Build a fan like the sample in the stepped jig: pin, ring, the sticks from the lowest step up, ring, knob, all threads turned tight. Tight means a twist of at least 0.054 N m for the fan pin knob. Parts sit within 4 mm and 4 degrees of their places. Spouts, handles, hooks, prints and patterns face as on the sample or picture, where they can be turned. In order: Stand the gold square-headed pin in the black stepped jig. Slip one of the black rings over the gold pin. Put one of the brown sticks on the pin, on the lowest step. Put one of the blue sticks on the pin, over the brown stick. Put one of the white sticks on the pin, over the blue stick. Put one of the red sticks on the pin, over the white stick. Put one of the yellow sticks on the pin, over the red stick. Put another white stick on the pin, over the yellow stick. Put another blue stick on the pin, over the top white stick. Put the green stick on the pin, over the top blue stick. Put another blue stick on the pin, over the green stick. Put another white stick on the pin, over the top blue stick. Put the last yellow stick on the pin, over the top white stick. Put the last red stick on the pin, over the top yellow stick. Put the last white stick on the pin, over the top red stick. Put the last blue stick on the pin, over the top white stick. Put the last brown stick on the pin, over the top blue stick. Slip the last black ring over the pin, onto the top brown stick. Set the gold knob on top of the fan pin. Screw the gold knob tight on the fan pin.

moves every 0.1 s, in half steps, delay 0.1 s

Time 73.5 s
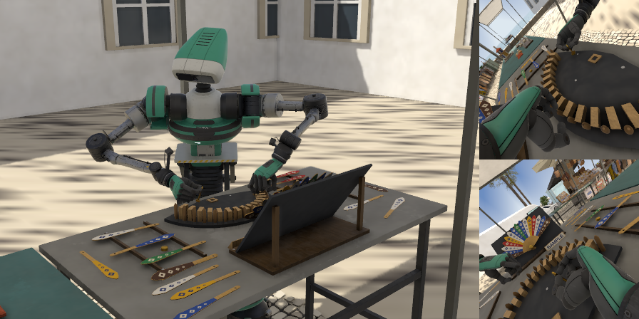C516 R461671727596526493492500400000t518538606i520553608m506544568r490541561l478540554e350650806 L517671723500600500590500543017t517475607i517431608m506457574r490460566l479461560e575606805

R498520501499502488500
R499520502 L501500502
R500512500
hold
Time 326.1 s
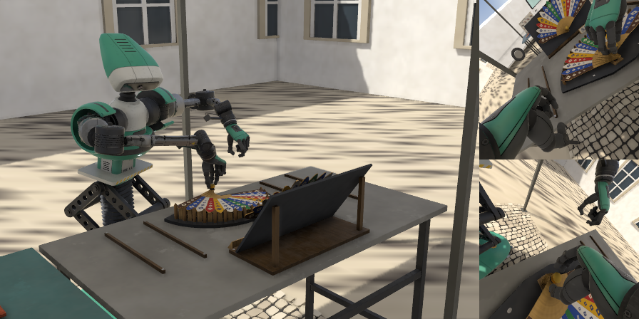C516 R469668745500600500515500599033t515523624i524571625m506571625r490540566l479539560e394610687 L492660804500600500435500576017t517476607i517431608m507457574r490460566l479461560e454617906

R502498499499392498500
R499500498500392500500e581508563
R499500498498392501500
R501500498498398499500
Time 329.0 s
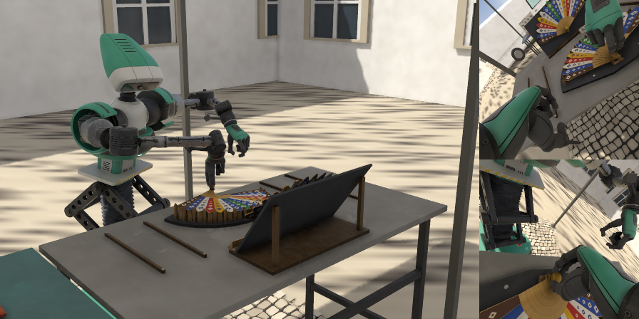C516 R469669745500600499499501600015t515531624i524560625m506561626r491540559l479540554e397611689 L492660804500600500435500576017t517476607i517431608m507457574r490460566l479461560e454617906

R499500502500578500500t500507498i499497499m500496498l500501498e444480470
R499500502502578499500
R501500502500580500500t500507498r500501499l500501499e456464483
R500500500500580500500r500502499
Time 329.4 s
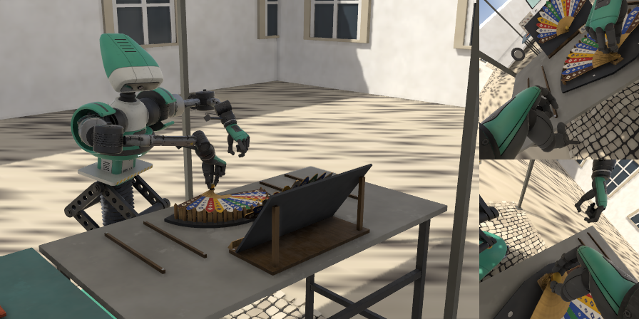C516 R470669745500600500552500585016t515530624i524560625m506561625r490541557l478541552e387606684 L492660804500600500435500576017t517476607i517431608m507457574r490460566l479461560e454617906

R498500501500578500500t501510498m500495498
R499502502500576500500t501512497i499496499m500494498
R499502502501576502500e499472504
R499502502501576502500t501511497 Le499494502
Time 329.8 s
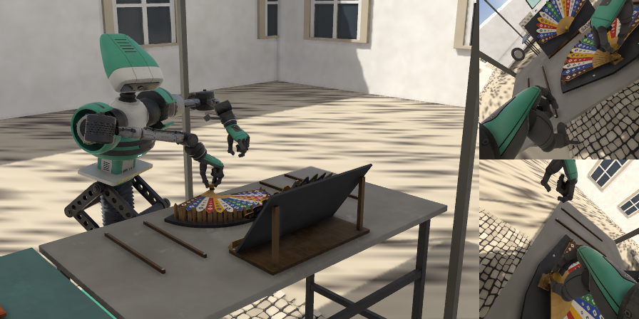C516 R470669746500600500589500546015t515530624i524560625m507561625r490543556l478542551e384599684 L492660804500600500435500576017t517476607i517431608m507457574r490460566l479461560e455617906

R500502500499578502500t501509498e519492507
R502502499498580501500t501508498m500495498
R502502499498582501500i499497499
R501502498498580501500t501507498m500496499e550490530
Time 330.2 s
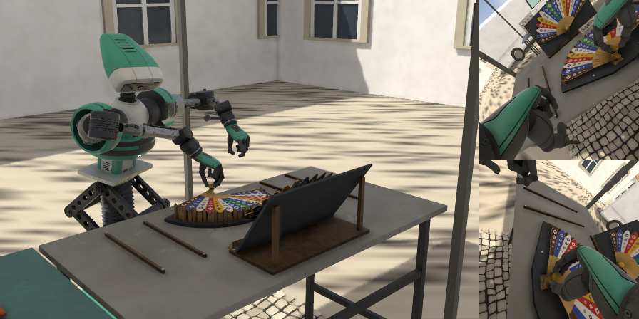C516 R470668746500600500600500492016t515530624i524560625m507561625r490543556l478542551e389597687 L492660804500600500435500576017t517476607i517431608m507457574r490460566l479461560e454617906

R501502498498580501500t500506498
R501502498498580501500
R502502499499580502500t501508498e564494545
R501502498499580502500t501510498i500496499m499494498
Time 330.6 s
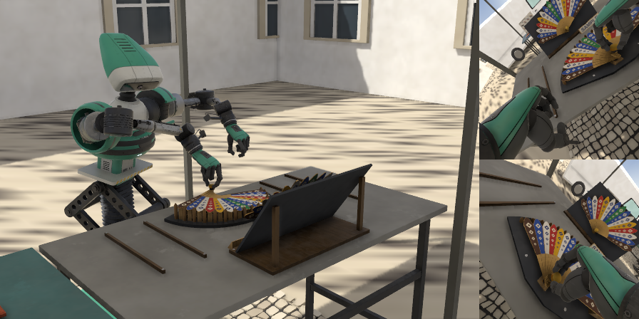C516 R470668746501600500581499441016t515530624i523560625m507561626r490543556l478542551e400596694 L492660804500600500435500576017t517476607i517431608m507457574r490460566l479461560e454616906

R501502498499580502500t501511497e560496554
R499502498499580502500e554494554
R500502500499580502500
R500502500499578502500t501508498
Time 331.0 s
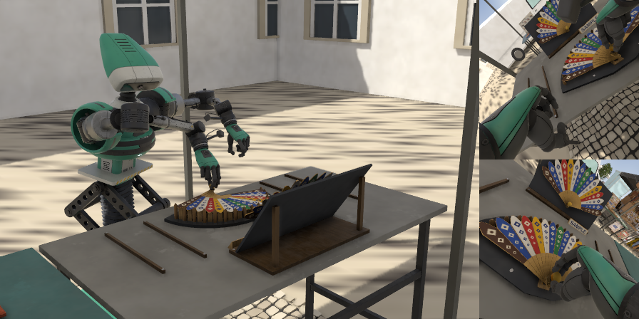C516 R470669745501600500537500407015t515531624i524560625m506561626r490543556l478542551e411595705 L492660804500600500435500576017t517476607i517431608m507457574r490460566l479461560e454616906

R500500500498566501500e532512535
R499500498500548500500m500495498e523500531
R500500500500528500500t500507498
Ri499497499
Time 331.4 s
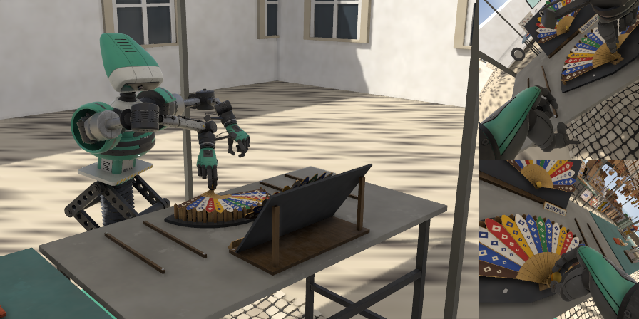C516 R471669745501600500501500400015t516530624i524560625m506561626r490543556l478542551e416596711 L492660804500600500435500576017t517476607i517431608m507457574r490460566l479461560e454616906

hold
Rt500508498
Rt500509498
Ri499496499
Rt500505499i499498499m500497499
R499498498t500501500i500499500m500499500
Rt500499500i500501500m500501500
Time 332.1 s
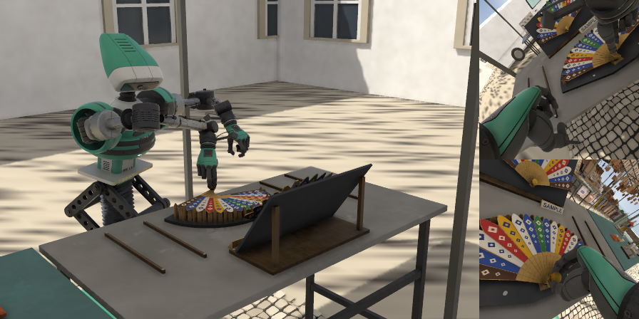C516 R470669745500600500501500400016t515530624i524560625m506561626r490543556l478542551e416596711 L492660804500600500435500576017t517476607i517431608m507457574r490460566l479461560e454616906

Rt500498500i500502500m500502500
Rt500498500i500503500m500502500
Rt500498500i500503500m500503500
R498498501500490500500t500494500i500509500m500508500r500498502l500499501
R498498501500470500500r500499504l501498505
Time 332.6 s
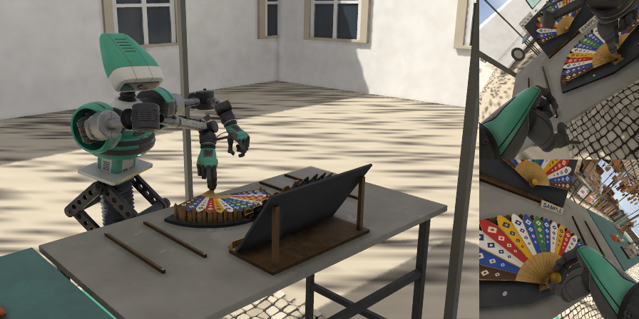C516 R470668745500600500503500400025t515526624i524565625m506566626r490542557l478542552e416596710 L492660804500600500435500576017t517476607i517431608m507457574r490460566l479461560e454616906

R498498501500444500500t500497500r500497505l500499503e475480476
R499500502502418499500r500499506l501498504
R499498502502400499500l501498503
R496500501500394500500r500501503e434490439
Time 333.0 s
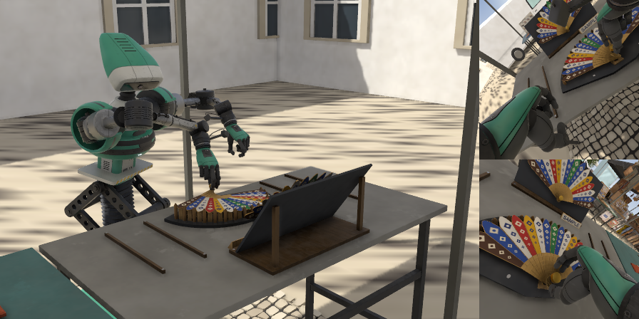C516 R470668746500600500553500415033t515523624i524571625m506571626r490540563l479539557e408593702 L492660805500600499435500576017t517476607i517431608m507457574r490460566l479461560e454616906

R499498502500394500500r500500502l500500502
R497498503502392499500r500500502e419504439
R497496503502392499500
R496498501502392499500m501500499l500500501e425516452
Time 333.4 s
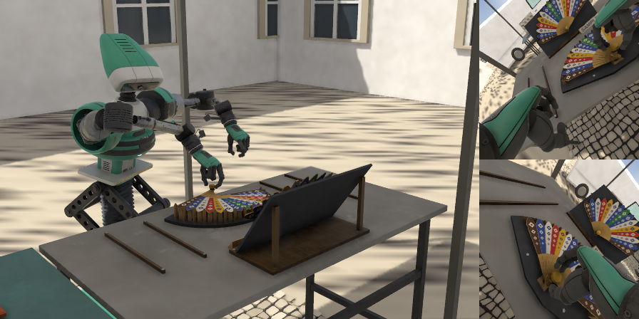C516 R470668746499600499597500475033t515523624i524571625m506571626r490540566l479539559e393593690 L492660804500600500435500576017t517476607i517431608m507457574r490460566l479461560e454617906

R498498499502398499500
R499498498504410499500
R500500500504420499500
R504498499503424497500
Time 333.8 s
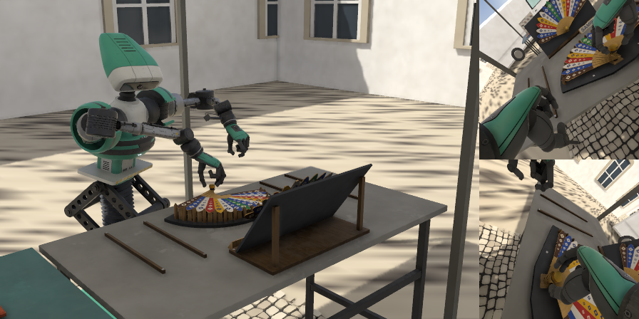C516 R469668746499600499592501539033t515523624i524571625m507571625r490540566l478539559e384596685 L492660804500600500435500576017t517476607i517431608m507457574r490460566l479461560e454616906

R501498498501426498500
R501498498502426499500
R499500498500418500500
R499500498500406500500
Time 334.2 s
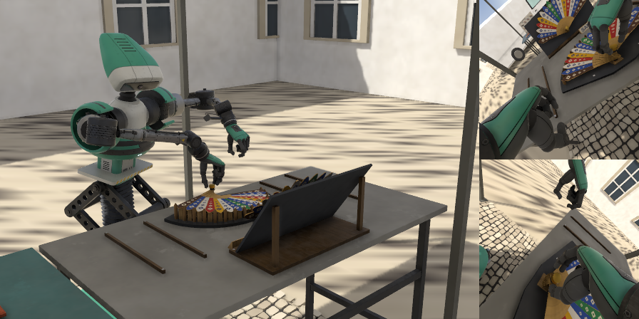C516 R470668745500600499559501581033t515523624i524571625m507571625r490540566l478539559e386605684 L492660804500600500435500576017t517476607i517431608m507457574r490460566l479461560e454616906

R499500498500398500500e558540524
R500500500502394499500
R502500499502392499500e577518547
R502500499499392498500
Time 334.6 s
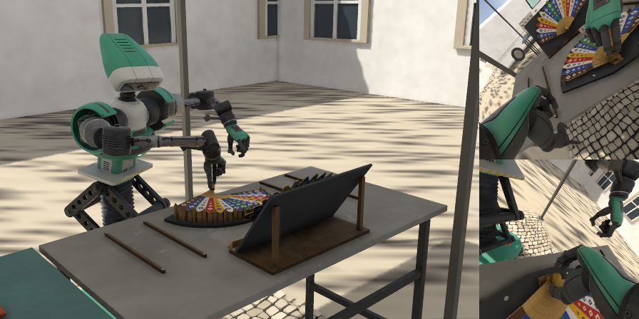C516 R469668745500600500489500599033t515523624i524571625m507571625r490540566l478539559e399612691 L492660804500600500435500576017t517476607i517431608m507457574r490460566l479461560e454616906

R502498499499392498500
R501500498498392501500e575502571
R501500498498404501500
R501500498498426499500
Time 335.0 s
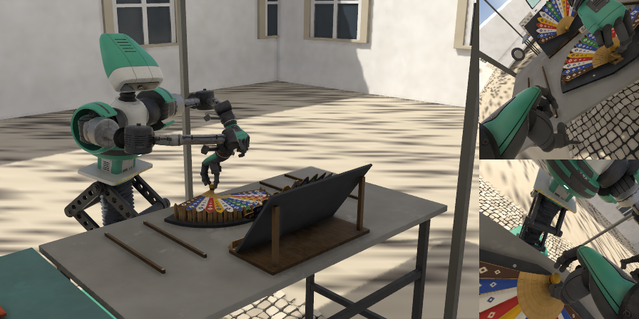C516 R470668745500600501425499566033t515523624i524571625m507571625r490540566l478539559e414613703 L492660804500600500435500576017t517476607i517431608m507457574r490460566l479461560e454617906

R499500498498454499500
hold
R499500498498494501500
R500500500
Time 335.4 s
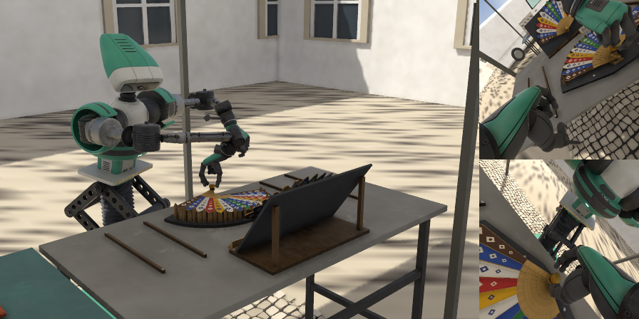C516 R470668745500600501413500549033t515523624i524571625m507571625r490540566l478539559e417613707 L492660804500600500435500576017t517476607i517431608m507457574r490460566l479461560e454616906

R501500502498500501500
hold
Ri500499500
Rt500505500i500495500m500495500
R499502498m500491500
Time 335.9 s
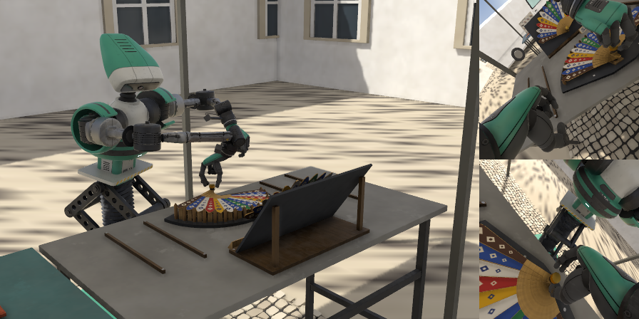C516 R470668745500600500413500549033t515523624i524570625m507571625r490540566l478539559e417613708 L492660804500600500435500576017t517476607i517431608m507457574r490460566l479461560e454616906

Ri500495500m500496500
Rt500504500i500495500m500495500
Rt500504500i500495500
Rt500504500
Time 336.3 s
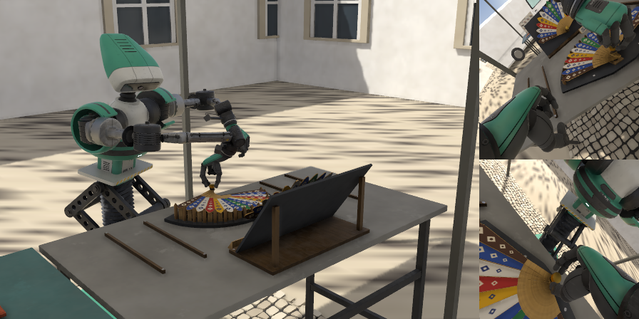C516 R470669745500600500413500549020t515529624i524564626m507564625r490540566l478539559e417613707 L492660804500600500435500576017t517476607i517431608m507457574r490460566l479461560e454616906

Rt500505499i499498499m499498499
Rt501516495i498494498m499493497r500500497l501501498
R500500500500510500500t502523491i498490496m499489495e495494495
R498500501500526500500t501517494i499493497m500491496r500500497l501501497e488494485
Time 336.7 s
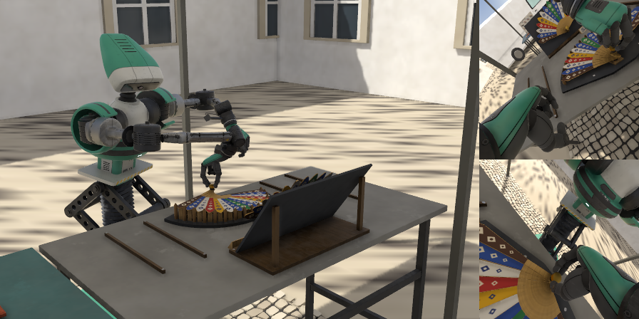C516 R470669745500600500413500550015t516532624i523560625m506563625r490540564l479539558e417613707 L492660804500600500435500576017t517476607i517431608m507457574r490460566l479461560e454616906

R499498502500546500500t500513496i500494498m500490496r500500497
R498498501500564500500r500500497l500500498
R498498501500574500500t500516495i499494498m499489496r500500497l500500498e453500450
R498498501500578500500t500515495i499494499r500500497l500500498
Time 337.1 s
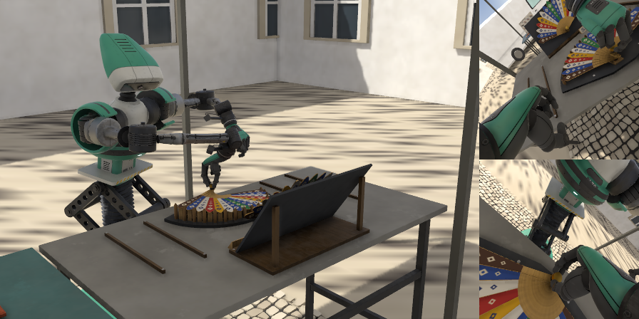C516 R470669745500600499436500577014t516532624i524559624m506563625r490540561l479540555e410613700 L492660804500600500435500576017t517476607i517431608m507457574r490460566l479461560e454616906

R499498502500578500500t500517495l500501498
R499500502501578498500t501518494i499494498m500489495r500501497l500501498e439492450
R498498501501580498500t500517495l500501498
R498498501500580500500t500513496i499496499m500492497l500501498
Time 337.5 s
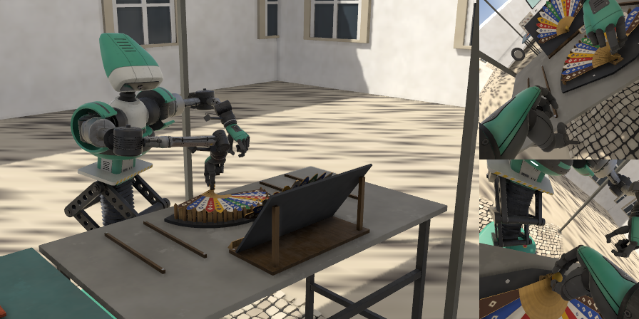C516 R469669745500600500486500599013t516533624i524558625m506563625r490541558l478541553e399611690 L492660804500600500435500576017t517476607i517431608m507457574r490460566l479461560e454616906

R500498500500578500500t500511496i499498499m500493497r499501499e444482468
R501500502500578500500t500510497m500493498l500501499
R499500502500578500500t499508498i499499500m500494498r500501499
R499500502500578500500t499509497i499498499m500492497r500502499e459462486
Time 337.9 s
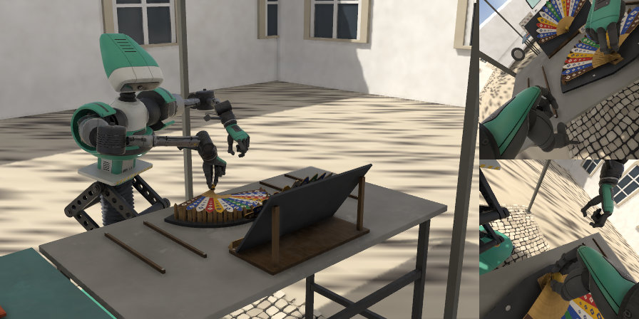C516 R470669745500600499541501591014t515532624i524559624m506563625r490542556l478542551e388607685 L492660804500600500435500576017t517476607i517431608m507457574r490460566l479461560e454616906

R498500501500578500500t500511497i499497499m500491497
R498500501500576500500
R499500502500576500500t500512496
R501500502501578502500i500497499m499491496e503482503
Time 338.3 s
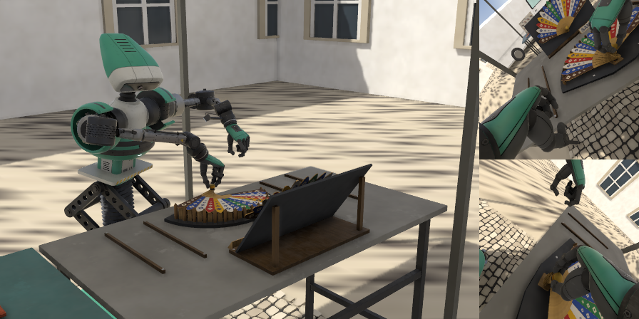C516 R470669746500600500582500557014t515532624i523559624m507563625r490543556l478542551e384598685 L492660804500600500435500576017t517476607i517431608m507457574r490460566l479461560e454616906

R500500500501578502500
R502502499498580501500
R502500499498580501500t501514496i499496499m500490496
R502500499498580501500t501516495m500489496e551488528
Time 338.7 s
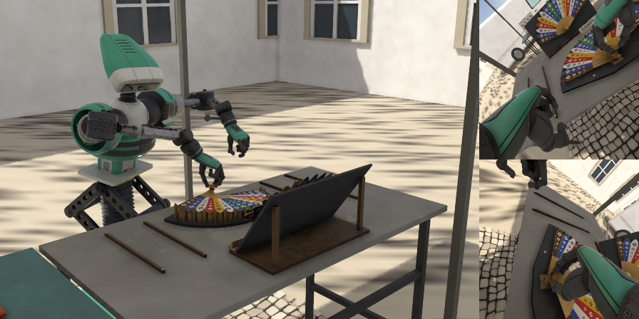C516 R470669746500600500600500505014t515532624i524558624m506563625r490543556l478542551e388597687 L492660804500600500435500576017t517476607i517431608m507457574r490460566l479461560e454617906

R502500499498580501500t501517495i499496499
R501500498498580501500t501516495e560484540
R501500498499580502500t500515495m499490496
R500500500499580502500t500512496i500497499m499491497
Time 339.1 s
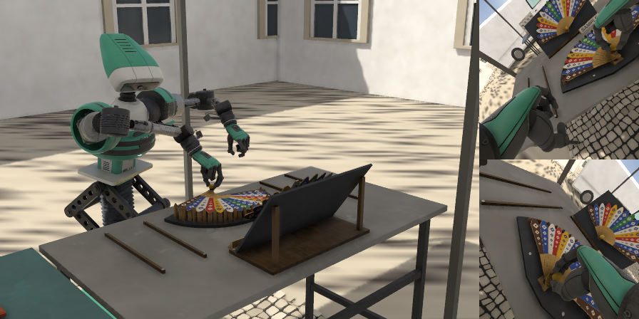C516 R470669745501600500587499452013t515532624i523558625m507563625r490543556l478542551e399595694 L492660804500600500435500576017t517476607i517431608m507457574r490460566l479461560e454616906

R500502500499580502500t500511497i500498499m499492497
R499500498499580502500t500510497m500492497e556496553
R499500498499580502500t500509497e550490555
R502500499498580501500m500491497
